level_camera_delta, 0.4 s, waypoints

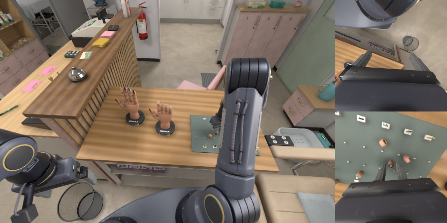R 285 696 454, 0 100 0, -97 0 -25, 29. L -274 447 103, 0 100 0, -96 0 -27, 110. Camera 738, 0 76 65, 100 0 0

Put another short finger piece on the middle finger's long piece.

R500515500500500500500 L500500500500500500500
